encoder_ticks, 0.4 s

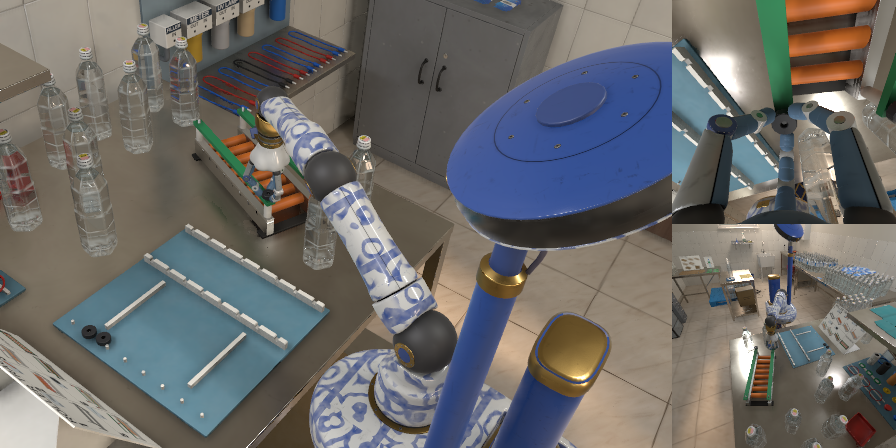R joints 14 55 -26 51 23 77 112, 621 -256 134, 2 0 -100, -83 -55 -1, 24, tips 0 -20 146, 20 3 145, -16 14 146. Torso joints 577. Base. Camera -194 777 1200, 39 -65 -66, -81 -58 9
2202,2675,1747,2633,2305,2920,3320,24,0,-20,146,20,3,145,-16,14,146,577,0,0,2048

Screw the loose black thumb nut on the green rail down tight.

2201,2667,1745,2628,2303,2934,3325,39,0,-30,146,27,12,146,-24,16,146,577,0,0,2048
